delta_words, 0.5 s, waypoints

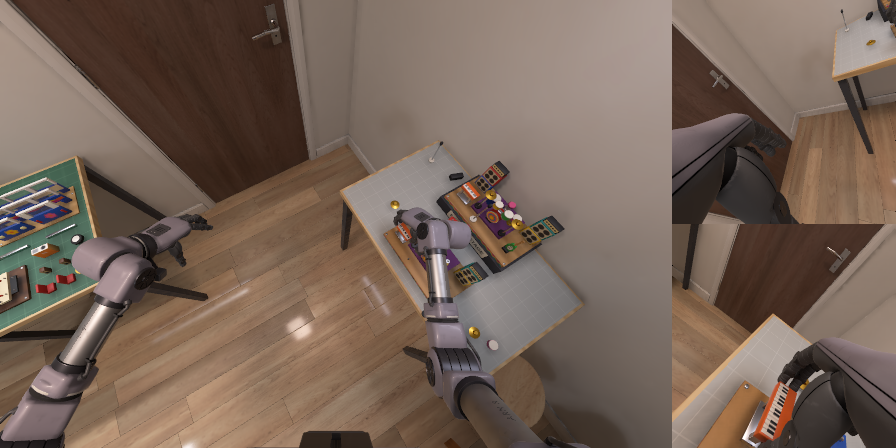R 239 829 298, 0 100 0, -51 0 86, 64, tips 15 5 124, 24 84 125, 5 84 125, -12 43 56, -28 40 51. L -392 677 204, 0 100 0, -38 0 -93, 96, tips 15 12 123, 26 -105 124, 5 -106 125, -16 -106 122, -40 -102 103. Base. Head 0 69. Camera 1707, 0 93 36, 100 0 0

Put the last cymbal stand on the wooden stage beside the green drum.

R right 4 up 49 near 20 cw 1 close 12t500507500i500493500m500493500r500497511l501498509 Lt500500500i500500500m500500500 B500500500
